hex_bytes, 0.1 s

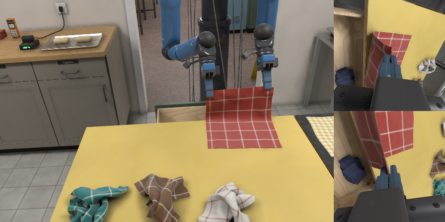R 131 622 1075, 0 84 -53, -1 -53 -84, 6. L 367 605 1081, 0 82 -57, -1 -57 -82, 2. Base. Camera 1547, -4 54 84, 100 7 0

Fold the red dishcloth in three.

80183E84088B802800EE38008528568957FE801FFF800800800
